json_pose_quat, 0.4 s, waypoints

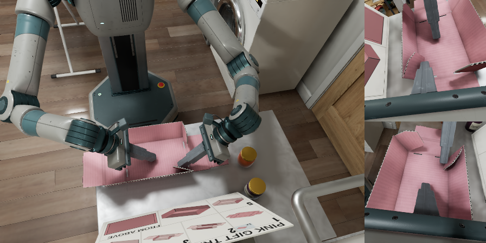R 668 23 20, 4 65 -76, 100 -6 1, 0. L 717 118 25, 6 -67 -74, -99 6 -14, 0. Base. Camera 1028 -6 804, -51 18 -84, 24 97 6
{"right": {"position": [0.668, 0.023, 0.020], "rotation": [0.235, -0.681, -0.645, -0.254], "gripper": 0.000}, "left": {"position": [0.717, 0.118, 0.025], "rotation": [0.214, 0.621, -0.696, 0.290], "gripper": 0.000}, "base": [0.000, 0.000, 0.000]}

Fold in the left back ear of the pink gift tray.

{"right": {"position": [0.668, 0.023, 0.012], "rotation": [0.233, -0.683, -0.646, -0.248]}, "left": {"position": [0.728, 0.110, 0.024], "rotation": [0.213, 0.621, -0.695, 0.291]}}
